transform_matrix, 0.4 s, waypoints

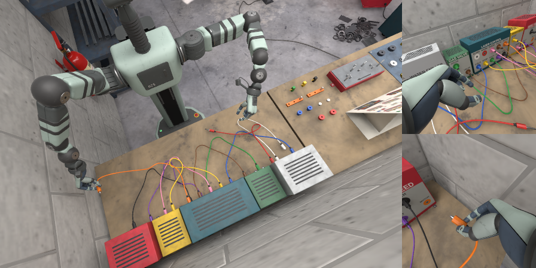R 444 -448 243, 45 43 -78, 24 -90 -36, 4, tips 16 27 105, 13 50 105, 6 37 53, -8 37 46. L 415 291 251, -5 -59 -81, -100 9 -1, 12, tips 12 -22 104, 13 -57 105, 6 -36 62, -8 -34 55. Base. Camera 731 17 1092, -35 7 -93, 40 91 -8
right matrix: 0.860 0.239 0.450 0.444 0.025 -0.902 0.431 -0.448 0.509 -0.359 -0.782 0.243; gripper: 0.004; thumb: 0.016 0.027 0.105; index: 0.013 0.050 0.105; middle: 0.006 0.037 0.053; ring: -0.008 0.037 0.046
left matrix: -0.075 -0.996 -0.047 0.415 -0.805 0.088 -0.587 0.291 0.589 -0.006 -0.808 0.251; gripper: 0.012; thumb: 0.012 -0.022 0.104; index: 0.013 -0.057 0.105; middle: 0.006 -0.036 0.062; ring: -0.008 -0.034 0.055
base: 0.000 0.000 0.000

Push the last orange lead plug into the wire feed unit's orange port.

right matrix: 0.893 0.037 0.448 0.538 -0.178 -0.887 0.427 -0.447 0.413 -0.461 -0.785 0.209; gripper: 0.000; thumb: 0.015 0.048 0.097; index: 0.017 0.029 0.096
left matrix: -0.075 -0.996 -0.048 0.415 -0.806 0.089 -0.586 0.291 0.588 -0.005 -0.809 0.251; middle: 0.006 -0.037 0.062
